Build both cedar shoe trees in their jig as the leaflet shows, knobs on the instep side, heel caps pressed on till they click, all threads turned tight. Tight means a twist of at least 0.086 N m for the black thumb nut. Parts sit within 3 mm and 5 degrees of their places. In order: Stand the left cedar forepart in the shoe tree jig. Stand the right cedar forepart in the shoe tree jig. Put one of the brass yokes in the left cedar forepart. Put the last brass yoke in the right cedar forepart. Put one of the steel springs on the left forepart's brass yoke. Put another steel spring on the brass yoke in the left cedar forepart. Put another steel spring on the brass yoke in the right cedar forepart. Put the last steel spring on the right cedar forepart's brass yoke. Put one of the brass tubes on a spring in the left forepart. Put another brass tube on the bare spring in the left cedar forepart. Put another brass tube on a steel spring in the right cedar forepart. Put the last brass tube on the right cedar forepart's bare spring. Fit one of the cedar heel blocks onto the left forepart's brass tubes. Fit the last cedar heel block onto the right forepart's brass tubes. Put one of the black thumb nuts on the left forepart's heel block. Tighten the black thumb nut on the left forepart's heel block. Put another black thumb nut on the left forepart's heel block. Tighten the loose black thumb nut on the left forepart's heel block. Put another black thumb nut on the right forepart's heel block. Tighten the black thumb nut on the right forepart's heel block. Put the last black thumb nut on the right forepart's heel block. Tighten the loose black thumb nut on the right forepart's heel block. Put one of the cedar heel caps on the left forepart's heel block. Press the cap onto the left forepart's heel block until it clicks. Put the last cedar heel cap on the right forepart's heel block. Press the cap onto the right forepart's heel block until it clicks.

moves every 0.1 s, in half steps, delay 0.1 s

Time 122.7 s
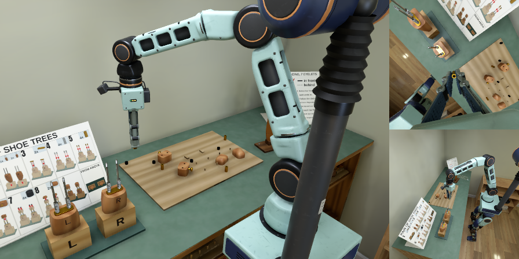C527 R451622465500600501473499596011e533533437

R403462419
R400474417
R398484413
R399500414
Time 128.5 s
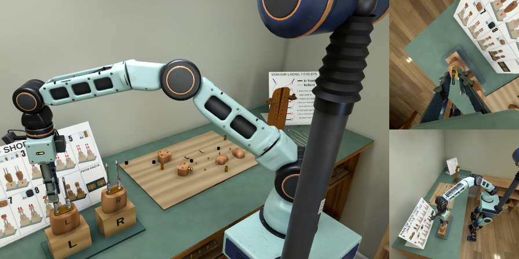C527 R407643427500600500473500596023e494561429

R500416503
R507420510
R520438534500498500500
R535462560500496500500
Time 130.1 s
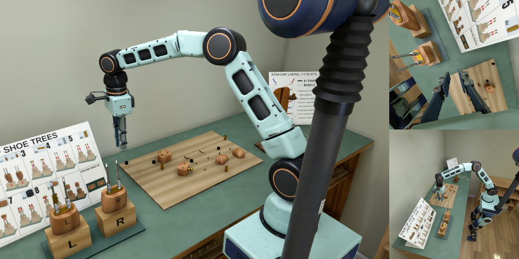C527 R444643493500600499445500584026e522550460

R551564594502484501500
R552566595502484501500
R552568595500484500500
R552568592501486498500
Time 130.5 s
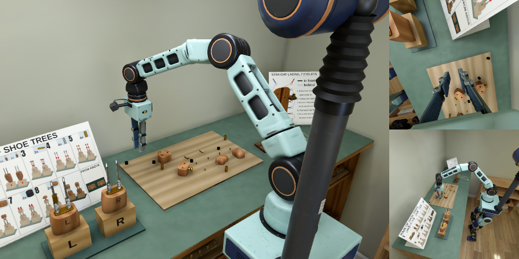C527 R456657514500600499435500576026e526558471

R550570588503490500500
R546572583502492501500
R538566570502494501500
R532558555
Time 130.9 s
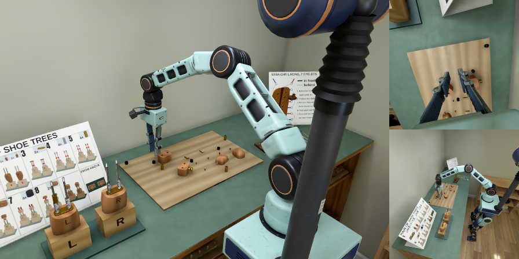C527 R465671531500600499429501571026e528567479

R518542530
R509528514
R502514504
hold
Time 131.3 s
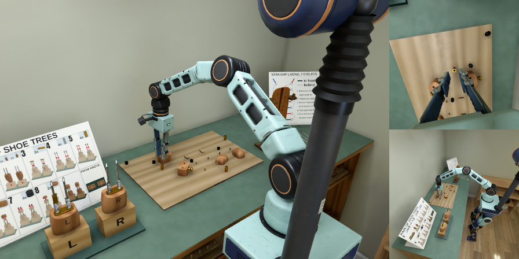C527 R470682539500600500428500570026e528575485

hold
hold
R500500500
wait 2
R502510501
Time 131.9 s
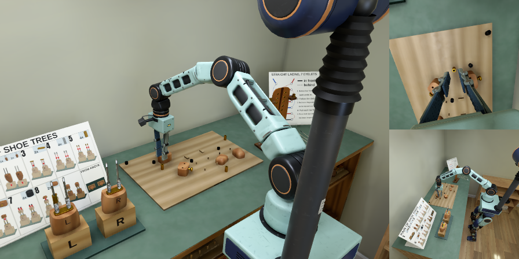C527 R470682539500600500428500570026e528574484

R502524501
R502544501
R502554501
R502548501
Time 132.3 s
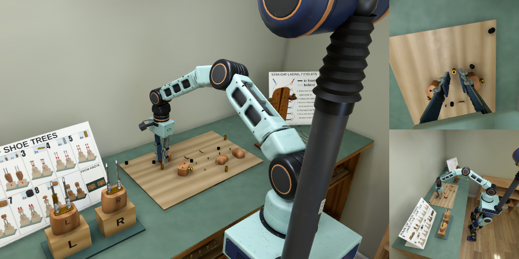C527 R471689539500600500428500570026e528577486

R500530500
R500514500
hold
hold
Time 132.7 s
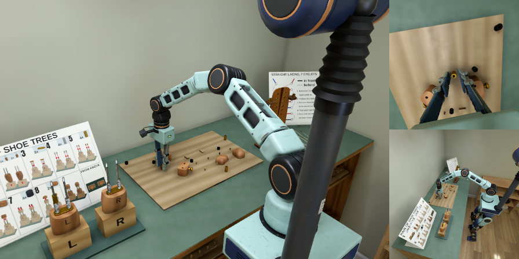C527 R471694540500600500428500570026e527581487

hold
hold
R500500500500500500474
hold
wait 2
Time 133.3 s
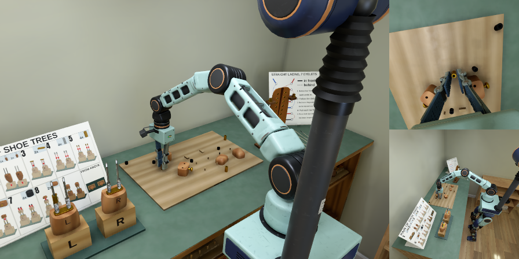C527 R471694540500600500428500570012e527581487

hold
hold
hold
hold
R500488500
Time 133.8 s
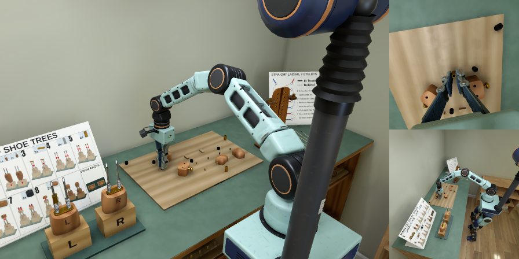C527 R471694540500600500428500570011e527581487

R498472499
R496450492
R490432480
R477422454500502500500
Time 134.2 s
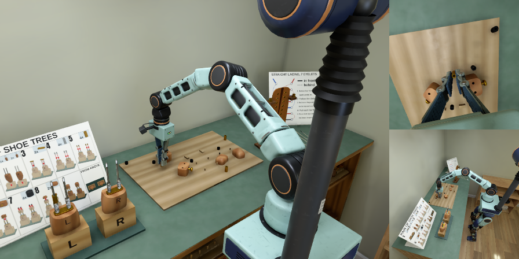C527 R470687538500600500429500570011e528575484

R463420429498506499500
R453426411498510499500
R448434405498512499500
R449436404498516499500
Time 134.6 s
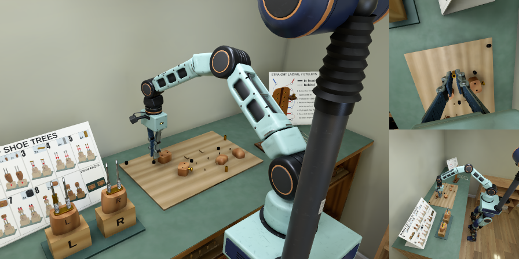C527 R461670522500600501432499574011e526561473

R449438404498518499500
R447436402498518499500
R449438404498516499500
R447438402498516499500
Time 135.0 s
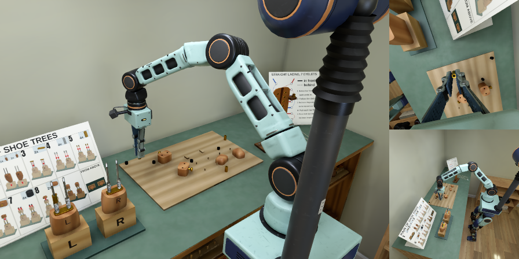C527 R450656501500600501443500582011e522551461

R449438401498518499500
R447438402499518502500
R449440404499518502500
R447440400498518499500
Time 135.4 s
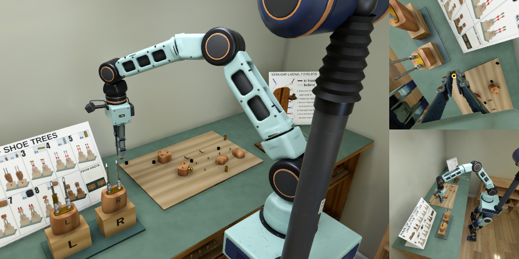C527 R440644482500600501453499588011e519547452

R446442401498516499500
R446444401498516499500
R447444402500516500500
R447446400500512500500
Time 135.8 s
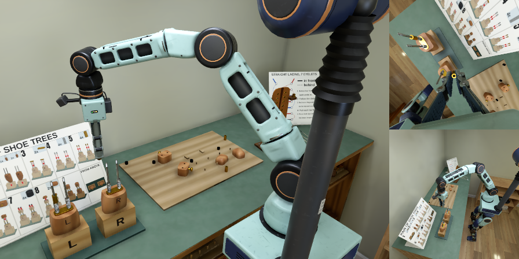C527 R427629457500600500467500594011e511547439

R447452402500508500500
R454464414499506502500
R462478430
R476492455
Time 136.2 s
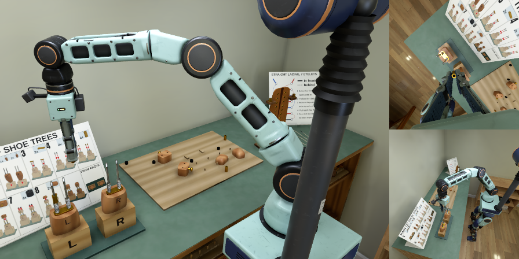C527 R416619437500600501473499596011e503551431

R486504475
R494508491
hold
hold
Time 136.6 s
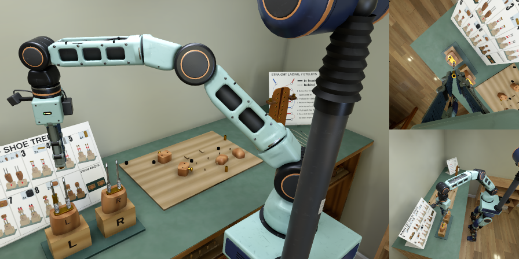C527 R413620432500600500473500596011e502552430

R500500500
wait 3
R500502500
R500506500
R500510500499500502500
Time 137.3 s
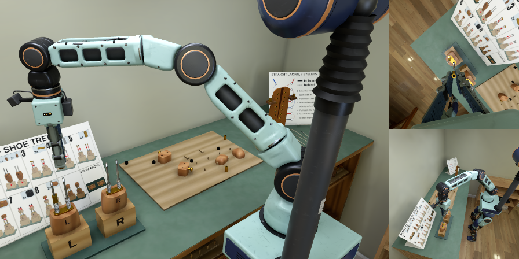C527 R413621432500600500472500596011e502552430

R502512501499502504500
R502510501499500504500
R503510500499500504500
R500510500
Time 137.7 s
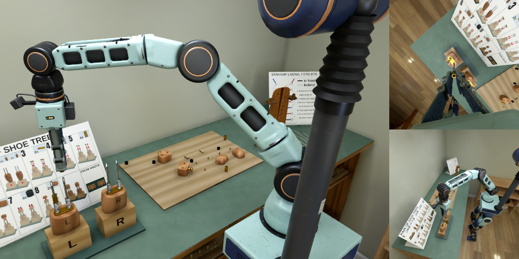C527 R414623432497600499473500596011e503551430

R500510500498500503500
R500512500
R502510501499500504500e507494510
R502510501
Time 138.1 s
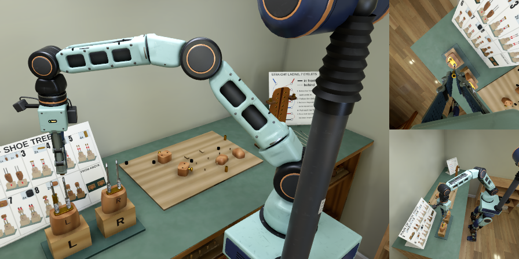C527 R414626432494600498473500596011e505549432

R502510501
R500512500
R500512500
R500510500
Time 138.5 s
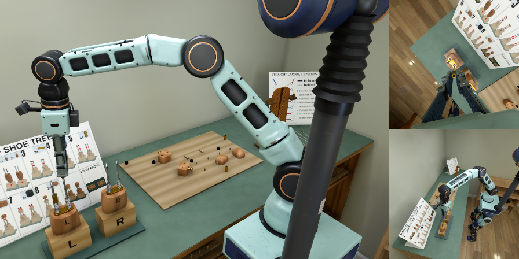C527 R414628432494600498473500596011e506549433

R500510500
R502512501
R502512501
R500510500
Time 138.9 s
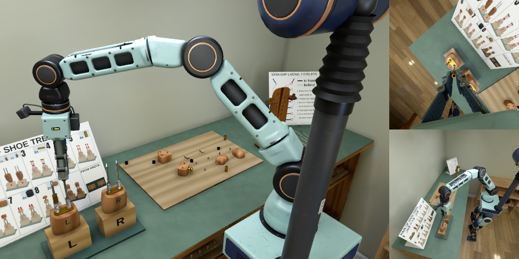C527 R414631433494600498473500596011e506549433

R500510500
R500508500
hold
hold
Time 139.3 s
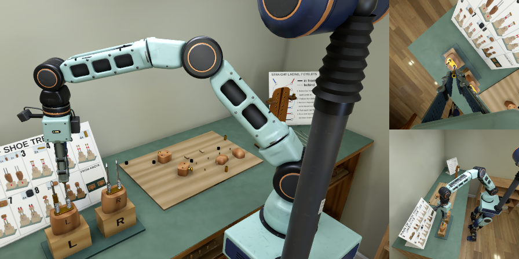C527 R414632433494600498473500596011e506550433

hold
R497508500502500494500
R496518499504500488500
R494530498503500490500
R498538499
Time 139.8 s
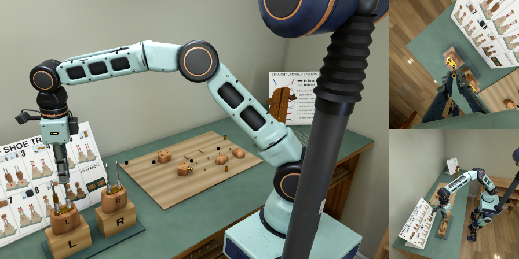C527 R413635432499600500473500596011e501554432

R502542501
R502542501
R500532500
R500522500500500500512
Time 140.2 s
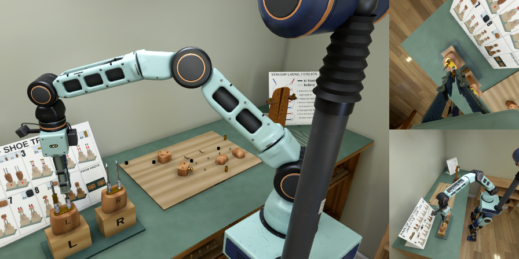C527 R413644432500600500473500596011e500556433

hold
hold
R500500500
hold
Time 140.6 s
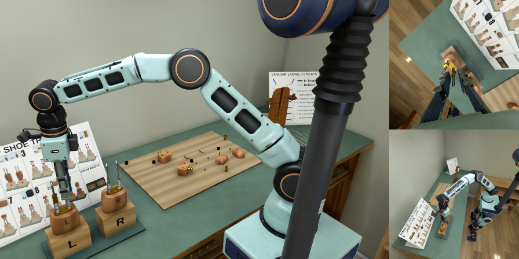C527 R413646432500600500473500596023e499556433

hold
R500488500
R500472500
R500446500
R500424500500500500503
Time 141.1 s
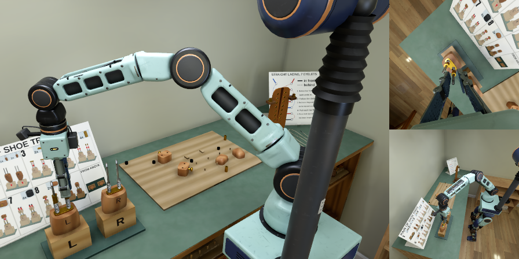C527 R413642433500600500473500596023e500555432

R505414504
R515422511
R535440530
R560464551
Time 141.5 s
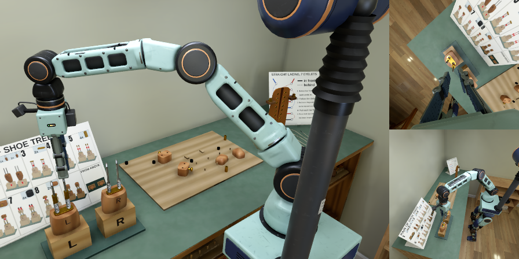C527 R415624434500600500473500596026e505550432

R581484569
R592500577
R598512583
R596518582
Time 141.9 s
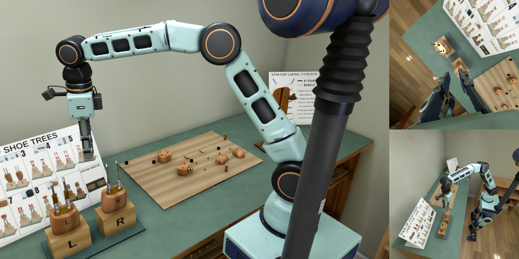C527 R434622450499600500473500596026e523538437

R597524581
R597528581501500498500
R596532582
R593536580
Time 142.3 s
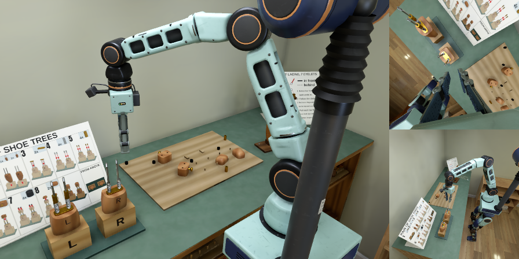C527 R452626465499600500473500596026e533533438

R591540579
R592542577
R592546577
R591548576
